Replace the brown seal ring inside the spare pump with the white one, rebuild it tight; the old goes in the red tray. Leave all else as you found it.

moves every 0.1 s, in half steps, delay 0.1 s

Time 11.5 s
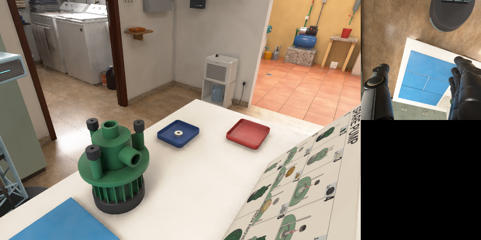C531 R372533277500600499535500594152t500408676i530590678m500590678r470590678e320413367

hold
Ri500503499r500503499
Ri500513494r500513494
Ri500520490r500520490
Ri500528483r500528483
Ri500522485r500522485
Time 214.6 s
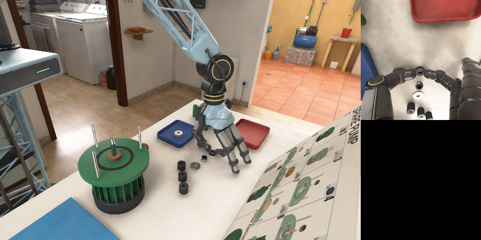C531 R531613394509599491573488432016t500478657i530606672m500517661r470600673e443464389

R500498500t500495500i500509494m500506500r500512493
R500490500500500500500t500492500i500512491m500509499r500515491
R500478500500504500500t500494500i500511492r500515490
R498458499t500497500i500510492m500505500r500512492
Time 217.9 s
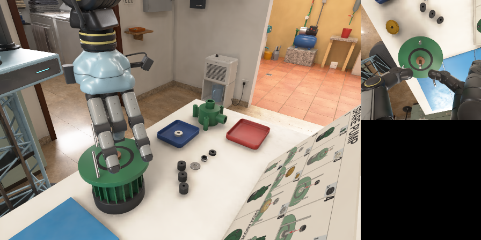C531 R466567350499600500551500414033t500470657i530622659m500527660r470625657e384420376

R500556500499500497500
R500548500
R500538500
R499528502
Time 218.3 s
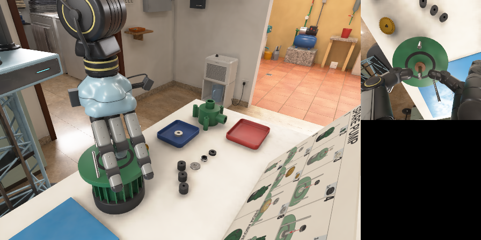C531 R466578350500600500551500414033t500470657i530622659m500527660r470625657e390424372

R500518500
R500508500
hold
hold
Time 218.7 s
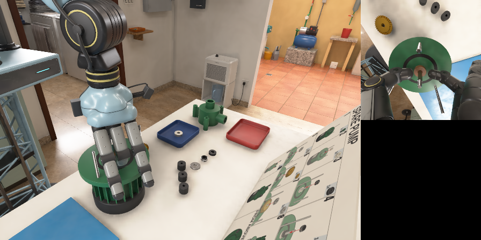C531 R466582350500600500551500414033t500470657i530622659m500527660r470625657e392426371

hold
Rt500504501i500502498m500496500
Rt500505501m500495500
Rt500505500m500495500
Rt500504500i500503497m500495500
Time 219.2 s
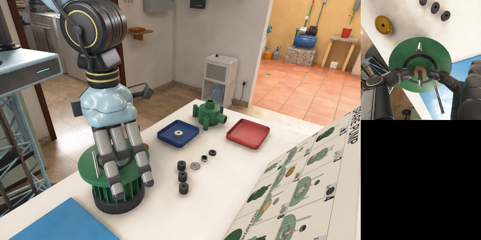C531 R466582350500600500551500414026t500474658i530621660m500523660r470625657e392426371

Rt500503500m500495500
Rt500503500m500495500
Rt500499499m500499499
Rt500501498i500502498m500496497r500498502
